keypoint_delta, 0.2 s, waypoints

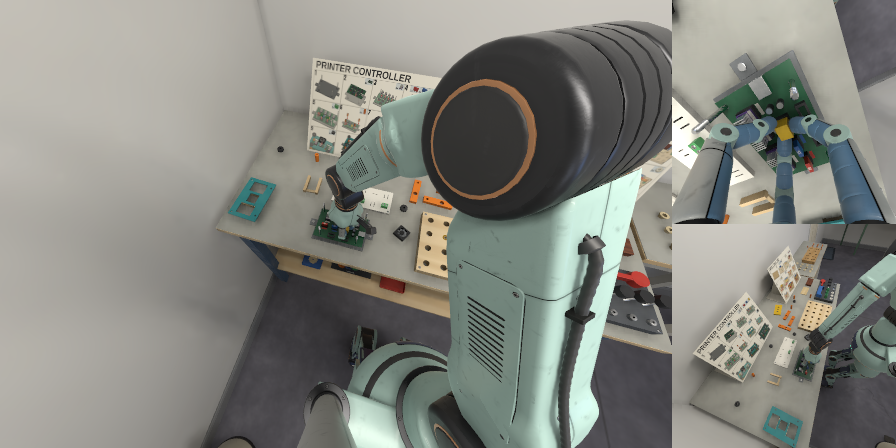R 29 632 309, 2 100 1, -96 2 -26, 14, tips 0 -18 146, 13 7 146, -11 7 145. Base. Camera 669, 0 89 45, 100 0 0

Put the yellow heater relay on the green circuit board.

R500503500486500496513499503t500517492i479489487m518489488 B500500500
